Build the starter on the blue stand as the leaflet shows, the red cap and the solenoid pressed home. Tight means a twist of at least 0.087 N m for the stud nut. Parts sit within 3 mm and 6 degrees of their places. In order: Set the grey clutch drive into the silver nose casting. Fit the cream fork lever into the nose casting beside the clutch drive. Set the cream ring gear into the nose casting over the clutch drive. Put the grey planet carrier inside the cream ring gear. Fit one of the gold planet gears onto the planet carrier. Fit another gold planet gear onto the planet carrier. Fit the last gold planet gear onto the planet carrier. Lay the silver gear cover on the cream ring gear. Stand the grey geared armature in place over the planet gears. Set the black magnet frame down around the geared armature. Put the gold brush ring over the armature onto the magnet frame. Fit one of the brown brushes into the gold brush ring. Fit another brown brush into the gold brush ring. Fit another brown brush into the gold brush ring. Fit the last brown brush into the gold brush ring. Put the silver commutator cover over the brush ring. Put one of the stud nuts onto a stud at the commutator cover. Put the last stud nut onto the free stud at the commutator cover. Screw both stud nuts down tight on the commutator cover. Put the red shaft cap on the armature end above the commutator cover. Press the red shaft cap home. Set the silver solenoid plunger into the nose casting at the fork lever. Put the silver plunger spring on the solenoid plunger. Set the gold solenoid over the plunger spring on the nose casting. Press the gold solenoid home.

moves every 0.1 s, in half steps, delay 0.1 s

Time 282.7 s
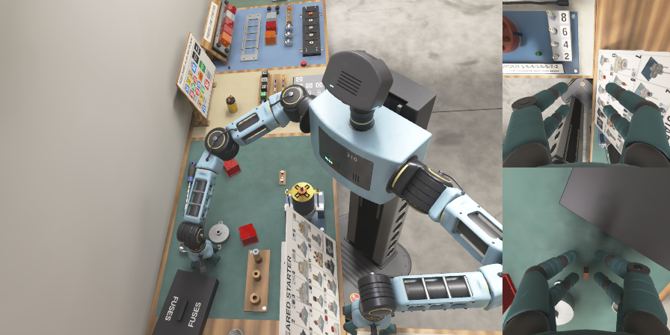C552 R408828396499600500403499477022t519481631i519519631m481519631r481481631e439746461 L530759316500600500400500508050t519533631i519467632m481467631r481534631e606713325

hold
hold
hold
hold
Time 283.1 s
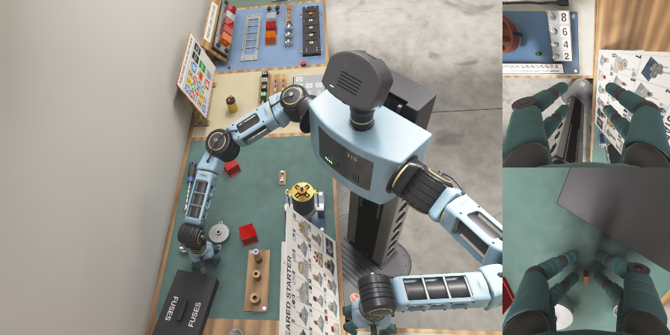C552 R408830396499600500403499477022t519481631i519519631m481519631r481481631e439747461 L530759316500600500400500508050t519533631i519467632m481467631r481534631e606713325

Rm500482495r500518496
Rm500476490r500524490
Rm500477489r500523489
Rm500478487r500522487
Rm500478487r500522487
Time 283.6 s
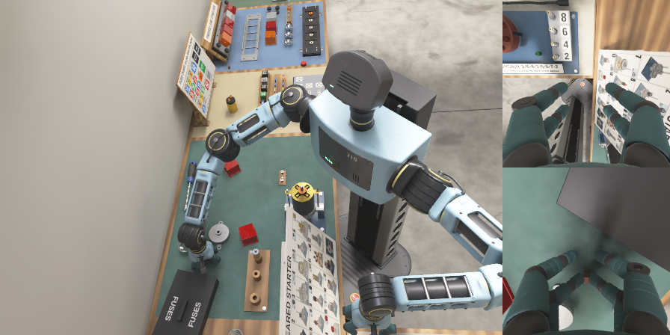C552 R408830396499600500403499477022t519481631i519519631m481509629r481491629e439747461 L530759316500600500400500508050t519533631i519467632m481467631r481534631e606713325

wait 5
R502492501
R502478501
R502460501
R502434504500498500500
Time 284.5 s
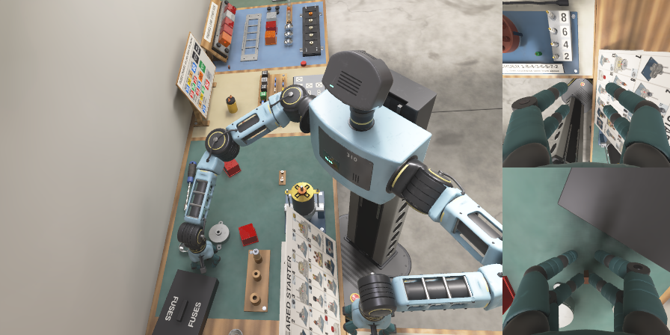C552 R408828396499600500403499477022t519481631i519519631m481509629r481491628e439747461 L530759316500600500400500508050t519533631i519467632m481467631r481534631e606713325

R505408504
R516386503500494500500
R531374500498490499500e481438526
R558374499500486497500e486444530
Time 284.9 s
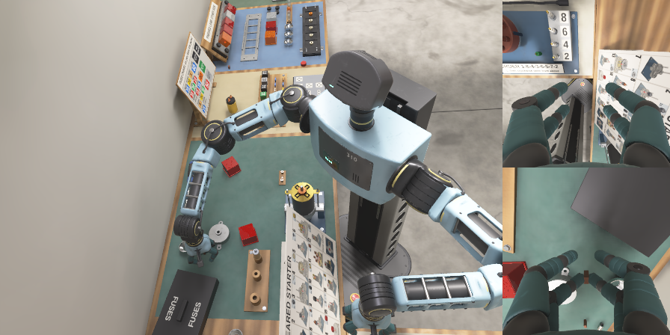C552 R409814396499600499403499475022t519481631i519519631m481509629r481491628e437741465 L530759316500600500400500508050t519533631i519467632m481467631r481534631e606713325

R582382498501484498500e490450528
R601392498501484498500e493458520
R609398497501484498500e495460509
R612400497501484498500
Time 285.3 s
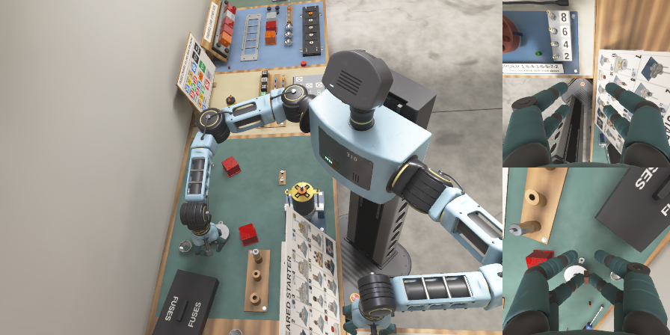C552 R422796395499600499406499467022t519481631i519519631m481509629r481491628e434733470 L530759316500600500400500508050t519533631i519467632m481467631r481534631e606712325

R613400495501482498500
R613400495501482498500
R615402497501482498500
R615402497501484498500
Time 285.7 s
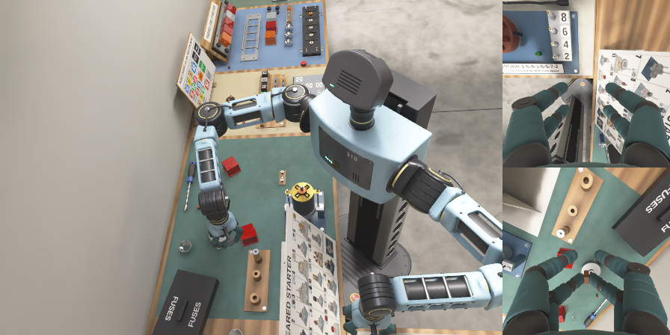C552 R439780394499600499409499458022t519481631i519519631m481509629r481491628e434727471 L530759316500600500400500508050t519533631i519467632m481467631r481534631e606712325

R615402497501484498500
R615404497501484498500
R618408497501484498500
R626426496500484497500
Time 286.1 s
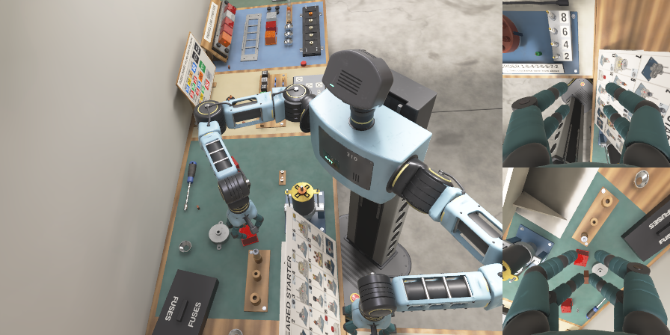C552 R457765393499600499413499451022t519481631i519519631m481509629r481491628e435721467 L530759316500600500400500508050t519533631i519467632m481467631r481534631e606712325

R637444495500484497500e521462437
R644468496500484497500
R647484495501484498500
R642496496501484498500
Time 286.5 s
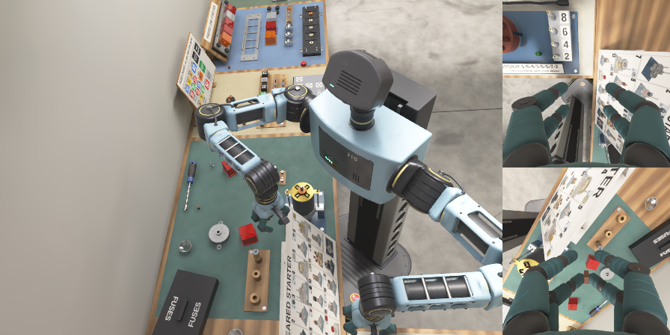C552 R478756392499600499418499443022t519481631i519519631m481509629r481491628e437715458 L530760316500600500400500508050t519533631i519467632m481467631r481534631e606712325

R632504495501484498500
R608508496500488497500
R582512498500490497500
R550508503
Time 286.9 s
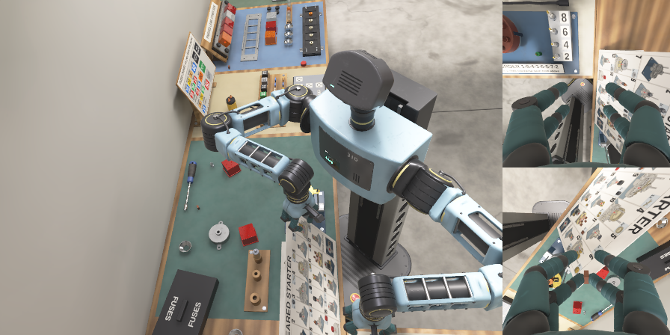C552 R497757390499600500422499437022t519481631i519519631m481509629r481491628e443712445 L530759316500600500400500508050t519533631i519467632m481467631r481534631e606712325

R526506503
hold
hold
hold
